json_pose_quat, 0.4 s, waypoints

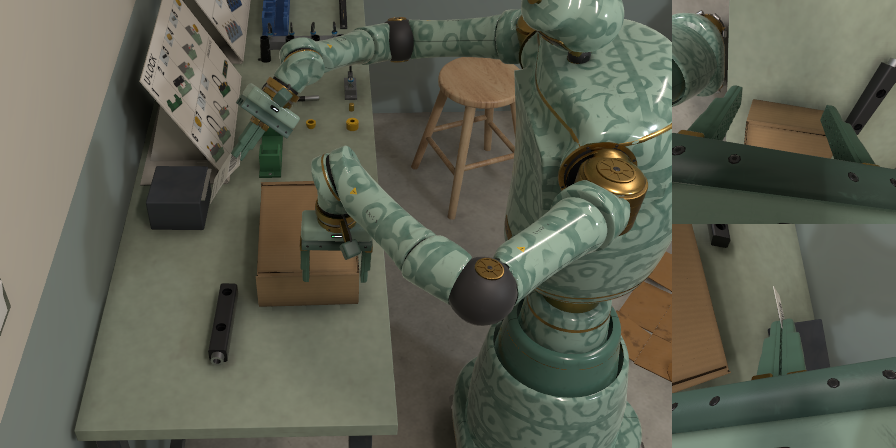R 674 -72 1038, 59 48 -65, 74 -2 67, 0. L 497 240 1018, 4 0 -100, 100 -1 4, 85. Base. Camera 503 1275 2058, -1 -74 -67, -100 2 -1
{"right": {"position": [0.674, -0.072, 1.038], "rotation": [0.080, 0.582, 0.697, 0.413], "gripper": 0.000}, "left": {"position": [0.497, 0.240, 1.018], "rotation": [0.014, 0.710, 0.704, 0.014], "gripper": 0.085}, "base": [0.000, 0.000, 0.000]}

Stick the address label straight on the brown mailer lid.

{"right": {"position": [0.593, -0.010, 1.040], "rotation": [0.047, 0.586, 0.705, 0.396]}}
